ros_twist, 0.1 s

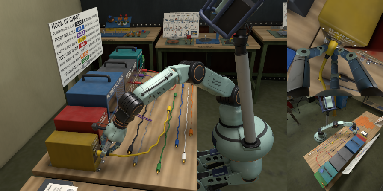R 531 506 74, 49 8 -87, -1 -100 -10, 11, tips 0 -30 145, 3 1 146, -6 1 147. Base. Camera 201 1225 719, 19 -87 -46, -98 -18 -5

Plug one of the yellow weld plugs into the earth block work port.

twist: {linear: {x: 0.030, y: -0.001, z: -0.001}, angular: {x: 0.00, y: 0.00, z: 0.00}}
gripper: {position: 0.032}
thumb: {thumb_x: 0.000, thumb_y: 0.000, thumb_z: 0.000}
index: {index_x: 0.000, index_y: 0.000, index_z: 0.000}
middle: {middle_x: 0.000, middle_y: 0.000, middle_z: 0.000}
cmd_vel: {linear: {x: 0.000, y: 0.000}, angular: {z: 0.00}}
